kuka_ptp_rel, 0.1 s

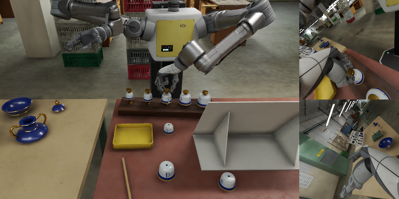R joints 29 108 -4 144 -141 96 8, 503 -448 1226, 100 -3 -6, -4 -98 -18, 104, tips 9 -10 133, 26 112 135, 7 113 135, -11 44 71. L joints 106 34 -108 93 -26 42 103, 481 -109 984, 0 0 -100, 48 87 0, 22, tips 15 -30 134, 26 -69 135, 6 -68 136, -11 -46 60. Torso joints 677. Base. Camera 1397 -291 1505, -84 9 -53, 11 99 -1

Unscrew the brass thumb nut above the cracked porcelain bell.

R: PTP_REL {A1 -0.05, A2 0.12, A3 -0.01, A4 0.01, A5 0.03, A6 -0.09, A7 0.12}
L: PTP_REL {A1 -0.83, A2 -2.79, A3 1.49, A4 -4.76, A5 -0.47, A6 8.83, A7 -8.38}
L: GRIP(31.9)
L: SET_thumb({thumb_x -0.5, thumb_y 1.6, thumb_z 0.0})
L: SET_index({index_x 0.0, index_y -1.1, index_z 0.0})
L: SET_middle({middle_x 0.0, middle_y -2.7, middle_z -0.5})
L: SET_ring({ring_x 0.0, ring_y 0.2, ring_z 3.9})
